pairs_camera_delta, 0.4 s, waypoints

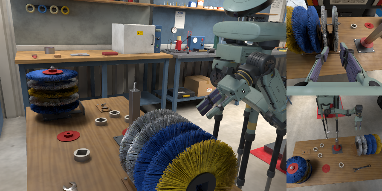R 212 51 745, -75 65 -7, -36 -33 87, 34. Base. Camera 502, 4 -95 -31

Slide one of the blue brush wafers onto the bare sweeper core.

position x=-1 y=+38 z=-81 rotation rx=-3.6 ry=-6.5 rz=+2.6
